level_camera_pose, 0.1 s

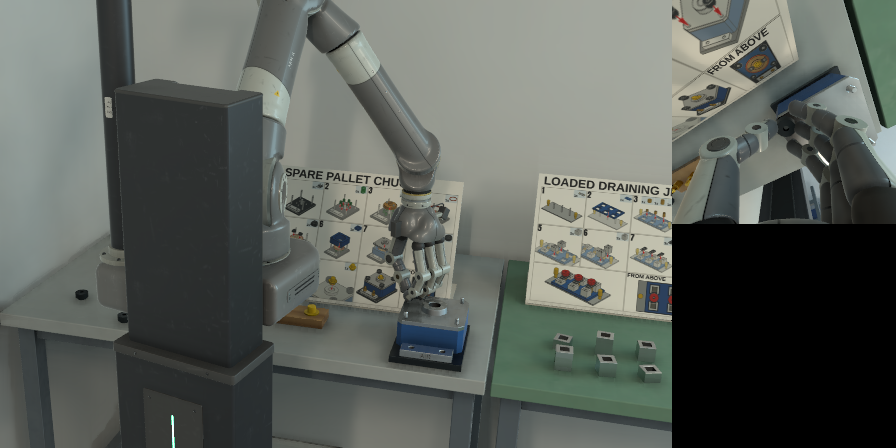R 180 727 1656, 2 100 -2, 67 -3 -74, 21, tips 0 -21 175, 30 14 177, 0 24 179, -30 15 177. Base. Camera 1575, 1 34 94, 100 -3 0
R545682664502600498567497426021t500500500i500500500m500500500r500500500 B500500500

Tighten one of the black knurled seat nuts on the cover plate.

R545682664501600497525497403006t500506498m500491498
